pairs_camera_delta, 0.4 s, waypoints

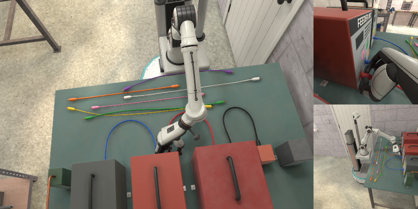R 65 261 1173, 9 82 57, -100 8 4, 4, tips 22 48 154, 26 82 156, 9 64 89, -15 61 79, -31 60 72. Base. Camera 2021, -7 -40 -92

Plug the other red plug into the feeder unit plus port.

position x=+3 y=+7 z=-5 rotation rx=-0.1 ry=-0.2 rz=-0.3 grip=-4 thumb thumb_x=+4 thumb_y=+17 thumb_z=-7 index index_x=+3 index_y=-16 index_z=-8 middle middle_x=+0 middle_y=+0 middle_z=+0 ring ring_x=+0 ring_y=+0 ring_z=+0 little little_x=+1 little_y=-1 little_z=+0 | base forward=+0 left=+0 turn_left=+0.0
